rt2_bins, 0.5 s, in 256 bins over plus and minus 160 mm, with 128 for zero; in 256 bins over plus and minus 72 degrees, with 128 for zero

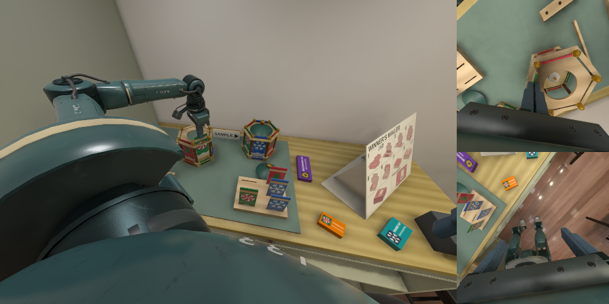R 330 -125 398, 0 0 -100, 0 -100 0, 110. L 348 536 187, -1 0 -100, 14 99 0, 2. Base. Head 48 44. Camera 84 61 593, 48 54 -69, 74 -67 0

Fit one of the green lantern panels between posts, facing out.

0 128 128 128 128 128 128 0 127 129 119 128 128 128 255 128 128 128 128 128
